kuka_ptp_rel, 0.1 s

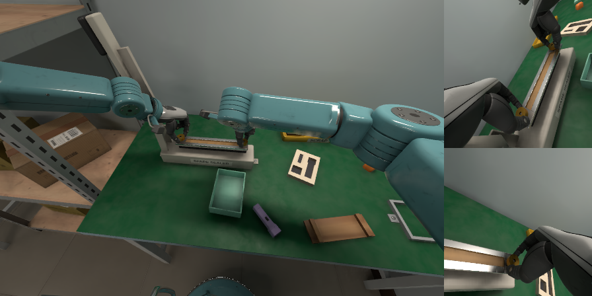R joints 89 12 -89 91 46 -101 107, 549 -51 109, 0 0 -100, 85 -53 0, 11, tips 15 29 124, 17 64 125, 7 45 63. L joints 117 41 -126 102 75 -32 39, 559 164 109, 0 0 -100, -85 53 0, 10, tips 16 -30 124, 16 -64 125, 6 -45 63. Torso joints 280. Base. Camera 157 3 513, 66 3 -75, 5 -100 0

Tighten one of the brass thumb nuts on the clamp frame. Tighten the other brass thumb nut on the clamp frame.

R: GRIP(0.0)
L: GRIP(0.0)
